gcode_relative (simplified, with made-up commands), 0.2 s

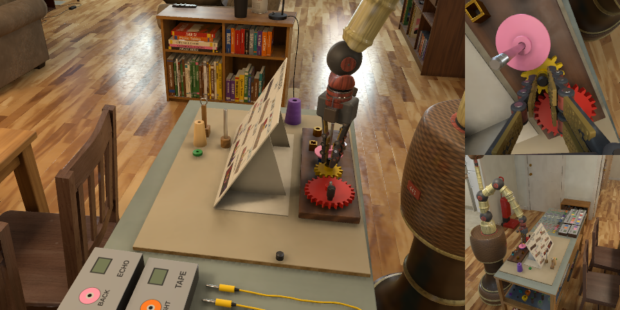R 430 -69 99, 0 -1 -100, -70 71 0, 16. Base. Camera 886 885 751, -16 -83 -53, -98 19 0

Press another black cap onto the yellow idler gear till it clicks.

G91 G1 X-1.2 Y0.1 Z-7.6 A0.0 B0.0 C0.0 S7.8
